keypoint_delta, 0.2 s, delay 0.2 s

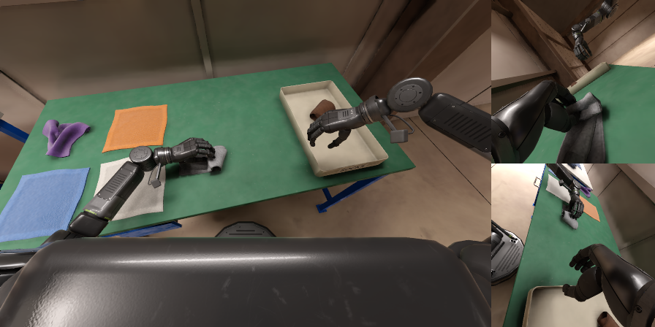R 248 434 313, -1 100 0, -97 -1 23, 40, tips 15 19 125, 21 74 126, 4 74 125, -12 75 121, -28 76 110. L -140 549 330, 67 72 20, -69 70 -21, 8, tips 16 -39 122, 21 -61 125, 4 -63 125, -12 -60 122, -28 -62 109. Base. Head 0 60. Camera 1407, 0 88 48, 100 0 0

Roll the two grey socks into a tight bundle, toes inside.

R500500500504500499495500501t500500500i500500500m500499500l500500500 L485478496492508497500502499t500505502i500497501m500497501r500498500l500498501 B500500500
